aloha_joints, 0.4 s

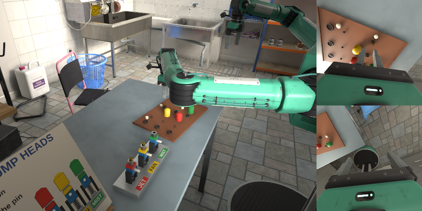R joints 113 39 -90 102 -70 100 -116, 549 -172 317, 0 0 -100, 0 -100 0, 110. L joints 87 36 -88 80 87 -90 61, 687 222 99, -1 0 -100, 28 -96 0, 24. Torso joints 551. Camera 30 1045 642, 56 -66 -50, -75 -66 3
[1.514, 0.624, -1.532, 1.405, 1.523, -1.572, 1.064, 0.22, 1.964, 0.689, -1.571, 1.772, -1.222, 1.752, -2.027, 1.00, 0.551]

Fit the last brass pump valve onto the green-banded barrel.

[1.488, 0.579, -1.560, 1.360, 1.505, -1.520, 1.065, 0.22, 1.966, 0.689, -1.569, 1.770, -1.220, 1.754, -2.027, 1.00, 0.550]
